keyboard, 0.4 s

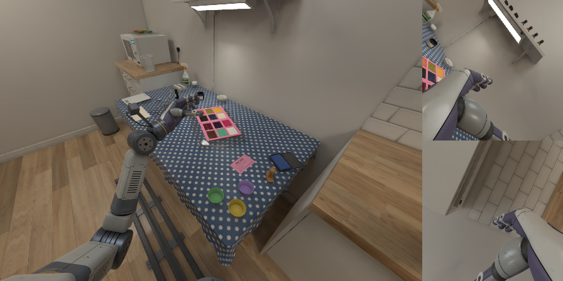R 483 64 289, 14 -17 98, 99 12 -12, 96, tips 15 -12 123, 21 106 124, 4 106 125, -13 107 122, -28 104 102. L -49 236 463, 97 -17 19, 20 5 -98, 96, tips 15 12 123, 21 -106 124, 4 -106 125, -13 -107 122, -28 -104 102. Base. Head 3 41. Camera 608, 0 66 75, 100 0 0

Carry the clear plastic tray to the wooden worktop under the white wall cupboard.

B 90 86 -10.5
